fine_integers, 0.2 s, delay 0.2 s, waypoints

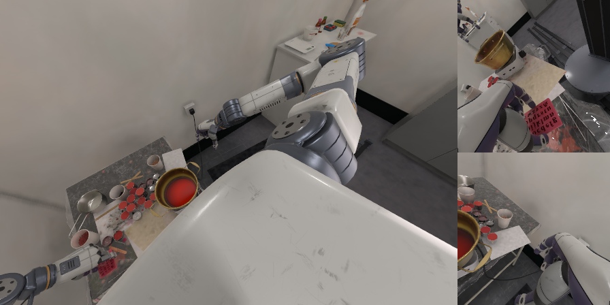R 414 -315 201, -2 25 -97, 100 9 0, 55, tips 15 0 124, 15 94 125, 6 44 74, -10 40 66, -21 39 59. L 421 248 91, 0 0 -100, 28 96 0, 33, tips 15 -13 124, 15 -77 125, 6 -45 66, -10 -41 58, -22 -41 53. Base. Camera 91 -55 764, 32 -42 -85, -80 -60 0
41393,-31498,20134,-19853,-21694,-2563,5466,1517,-49,12439,1516,9439,12523,609,4395,7383,-981,4014,6563,-2111,3882,5922,42056,24844,9125,4389,31076,-11,3284,1534,-1297,12447,1510,-7697,12504,634,-4466,6590,-996,-4149,5842,-2193,-4112,5309,0,0,0

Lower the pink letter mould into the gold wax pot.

41330,-31439,20144,-19982,-21639,-2557,5574,1523,-52,12436,1520,9434,12527,610,4396,7394,-989,4008,6521,-2100,3935,5854,41655,17044,15125,4239,31136,-88,1810,1576,-1964,12428,1549,-7227,12466,635,-4475,6591,-1000,-4159,5818,-2135,-4029,5377,21,35,0
